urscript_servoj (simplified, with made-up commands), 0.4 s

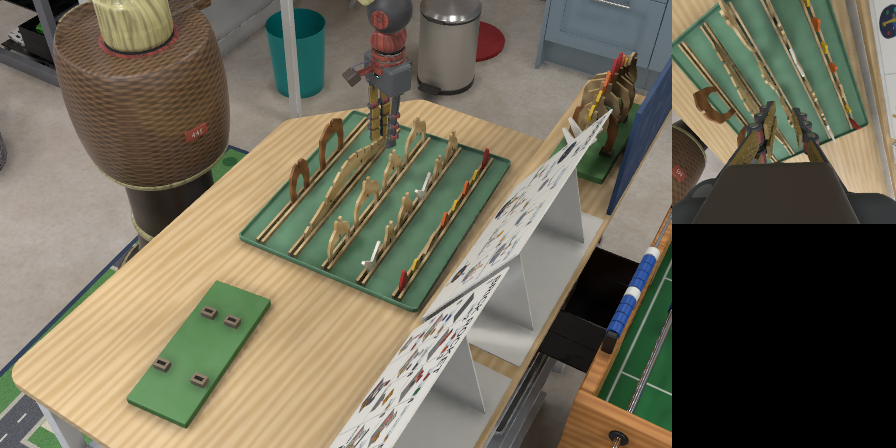R joints -17 28 25 83 0 45 -61, 630 185 200, -1 -1 -100, 98 -19 -1, 26. Torso joints 294. Base. Camera 1472 -710 1171, -53 47 -71, 69 72 -3
servoj([-0.3014, 0.4895, 0.4352, 1.4470, -0.0078, 0.7778, -1.0707])
rq_move(205)
set_torso([0.294])
set_base([0.000, 0.000, 0.0000])

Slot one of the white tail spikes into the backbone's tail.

servoj([-0.3608, 0.6368, 0.4204, 1.3182, -0.0020, 0.7698, -1.3186])
set_base([0.000, 0.000, 0.0001])
